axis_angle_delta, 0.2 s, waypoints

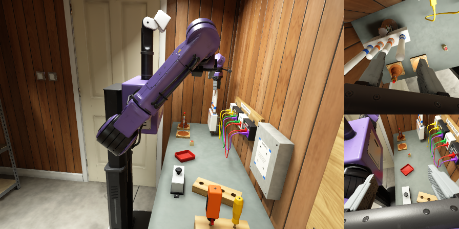R 278 -322 579, 2 87 -49, 100 -2 0, 94. L 516 472 405, 5 2 -100, -51 -86 -4, 59. Base. Camera 223 -1015 642, -3 95 -30, 100 4 5

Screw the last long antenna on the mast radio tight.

right position: -0.1 0.0 0.0; rotation: 0.03 -0.94 -0.33 0.1
left position: -2.7 -1.3 2.7; rotation: 0.28 -0.77 0.57 18.8; gripper: 6.6
base: 0.0 0.0 0.0
